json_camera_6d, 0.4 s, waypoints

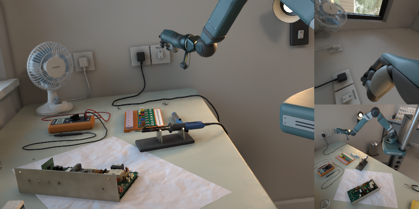R 26 -236 1559, -27 18 95, -72 -69 -8, 0, tips 21 44 80, 18 48 125, 6 44 74. Base. Camera 417, -9 -96 -27
{"arm": {"position": [0.026, -0.236, 1.559], "rotation": [-0.638, 0.702, -0.317, -0.721, -0.689, -0.077], "gripper": 0.000, "thumb": [0.021, 0.044, 0.080], "index": [0.018, 0.048, 0.125], "middle": [0.006, 0.044, 0.074]}, "base": [0.000, 0.000, 0.000]}

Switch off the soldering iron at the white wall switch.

{"arm": {"position": [0.027, -0.243, 1.494], "rotation": [-0.610, 0.709, -0.354, -0.726, -0.679, -0.108], "gripper": 0.000, "thumb": [0.021, 0.045, 0.080], "index": [0.018, 0.048, 0.125], "middle": [0.006, 0.044, 0.074]}, "base": [0.000, 0.000, 0.000]}
